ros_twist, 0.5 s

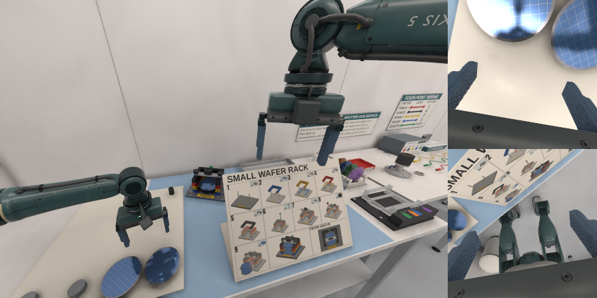R 413 -56 376, 0 0 -100, 0 -100 0, 110. L 372 324 67, -3 1 -100, -61 79 3, 105. Base. Camera 119 20 522, 88 19 -44, 21 -98 0

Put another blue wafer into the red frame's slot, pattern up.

right_twist: {linear: {x: 0.000, y: 0.000, z: 0.000}, angular: {x: 0.00, y: 0.00, z: 0.00}}
right_gripper: {position: 0.110}
left_twist: {linear: {x: -0.143, y: 0.030, z: -0.001}, angular: {x: -0.08, y: 0.07, z: -1.56}}
left_gripper: {position: 0.105}
cmd_vel: {linear: {x: 0.000, y: 0.000}, angular: {z: 0.000}}
